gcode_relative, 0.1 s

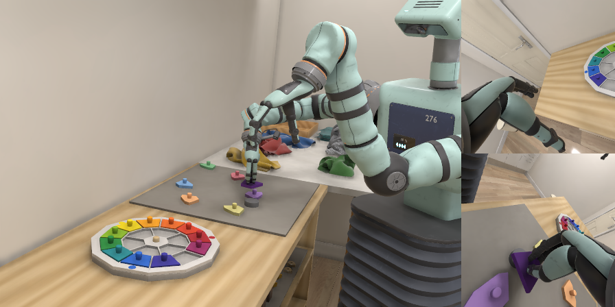R 302 -419 83, -2 -1 -100, 61 79 -2, 5, tips 13 30 104, 20 47 105, 5 50 105. L 575 52 327, 0 0 -100, -100 0 0, 81, tips 13 10 103, 18 -89 104, 3 -89 105. Base. Camera 1074 733 504, -50 -83 -24, -87 50 8

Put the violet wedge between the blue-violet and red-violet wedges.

T1 G91 G1 X23.7 Y20.3 Z0.2 A-0.1 B0.2 C-4.1 S0.0
